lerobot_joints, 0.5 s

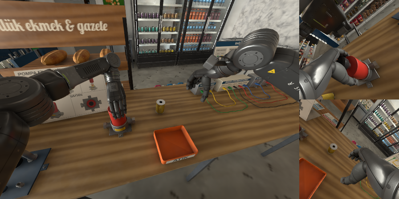R joints 111 62 -72 112 -98 85 -142, 508 -254 244, 0 0 -100, 98 21 0, 77, tips 15 1 124, 21 93 125, 4 93 125, -12 94 122, -27 95 107. L joints 112 11 -104 46 134 -114 -130, 541 109 139, -1 0 -100, 98 18 -1, 84, tips 15 3 124, 21 -96 125, 4 -96 125, -12 -97 122, -27 -93 108. Torso joints 169. Base. Camera 178 -11 498, 76 -9 -64, -11 -99 2
{"right_j1.pos": 111.5, "right_j2.pos": 61.7, "right_j3.pos": -72.2, "right_j4.pos": 111.9, "right_j5.pos": -97.9, "right_j6.pos": 84.6, "right_j7.pos": -141.7, "right_grip.pos": 80, "right_thumb_x.pos": 15.2, "right_thumb_y.pos": 1.0, "right_thumb_z.pos": 124.3, "right_index_x.pos": 21.0, "right_index_y.pos": 92.8, "right_index_z.pos": 125.4, "right_middle_x.pos": 4.0, "right_middle_y.pos": 93.3, "right_middle_z.pos": 125.3, "right_ring_x.pos": -12.4, "right_ring_y.pos": 93.7, "right_ring_z.pos": 121.7, "right_little_x.pos": -27.2, "right_little_y.pos": 94.6, "right_little_z.pos": 107.0, "left_j1.pos": 111.6, "left_j2.pos": 11.2, "left_j3.pos": -104.4, "left_j4.pos": 46.5, "left_j5.pos": 134.1, "left_j6.pos": -114.5, "left_j7.pos": -130.1, "left_grip.pos": 87, "left_thumb_x.pos": 15.1, "left_thumb_y.pos": 2.7, "left_thumb_z.pos": 124.4, "left_index_x.pos": 20.9, "left_index_y.pos": -95.9, "left_index_z.pos": 125.1, "left_middle_x.pos": 3.8, "left_middle_y.pos": -96.0, "left_middle_z.pos": 125.4, "left_ring_x.pos": -12.4, "left_ring_y.pos": -96.5, "left_ring_z.pos": 121.7, "left_little_x.pos": -26.9, "left_little_y.pos": -93.2, "left_little_z.pos": 107.6, "t1.pos": 169.4, "forward.pos": 0.0, "left.pos": 0.0, "turn_left.pos": 0.0}

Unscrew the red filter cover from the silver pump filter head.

{"right_j1.pos": 111.6, "right_j2.pos": 61.6, "right_j3.pos": -72.1, "right_j4.pos": 111.9, "right_j5.pos": -97.8, "right_j6.pos": 84.7, "right_j7.pos": -141.7, "right_grip.pos": 80, "right_thumb_x.pos": 15.2, "right_thumb_y.pos": 1.0, "right_thumb_z.pos": 124.3, "right_index_x.pos": 21.0, "right_index_y.pos": 92.3, "right_index_z.pos": 125.5, "right_middle_x.pos": 4.0, "right_middle_y.pos": 93.2, "right_middle_z.pos": 125.3, "right_ring_x.pos": -12.5, "right_ring_y.pos": 93.3, "right_ring_z.pos": 121.7, "right_little_x.pos": -27.2, "right_little_y.pos": 94.9, "right_little_z.pos": 107.6, "left_j1.pos": 117.5, "left_j2.pos": 5.7, "left_j3.pos": -121.5, "left_j4.pos": 44.3, "left_j5.pos": 142.6, "left_j6.pos": -114.7, "left_j7.pos": -146.9, "left_grip.pos": 87, "left_thumb_x.pos": 14.6, "left_thumb_y.pos": 2.7, "left_thumb_z.pos": 124.2, "left_index_x.pos": 20.5, "left_index_y.pos": -96.1, "left_index_z.pos": 125.1, "left_middle_x.pos": 3.5, "left_middle_y.pos": -95.6, "left_middle_z.pos": 125.5, "left_ring_x.pos": -12.4, "left_ring_y.pos": -96.7, "left_ring_z.pos": 121.7, "left_little_x.pos": -27.6, "left_little_y.pos": -96.7, "left_little_z.pos": 106.0, "t1.pos": 168.8, "forward.pos": 0.1, "left.pos": 0.0, "turn_left.pos": 0.0}
